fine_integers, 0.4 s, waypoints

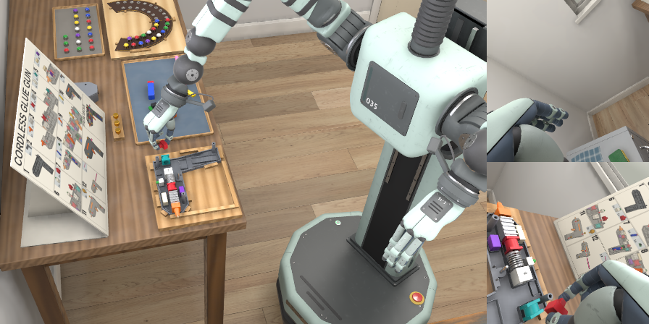R 529 -324 81, -1 0 -100, 100 5 -1, 7, tips 13 25 104, 13 52 105, 6 38 52, -8 36 47. L 419 309 305, 0 0 -100, -100 0 0, 81, tips 13 10 103, 18 -89 104, 3 -89 105, -11 -90 102. Base. Camera 1007 569 1096, -44 -53 -73, -80 60 4
52909,-32420,8050,-21637,-22652,91,690,1317,2540,10422,1301,5218,10519,586,3761,5230,-823,3564,4699,41863,30874,30537,22180,-22225,-20,8060,1261,1029,10332,1774,-8900,10427,337,-8949,10526,-1056,-9013,10209,0,0,0

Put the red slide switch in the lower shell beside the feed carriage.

56107,-30117,7897,-25966,-17481,-24,0,1470,3940,10008,1512,3943,10085,582,3764,5221,-821,3567,4691,41882,30947,30513,22178,-22227,-22,8060,1259,1028,10332,1776,-8900,10427,337,-8949,10526,-1057,-9013,10209,1,8,3
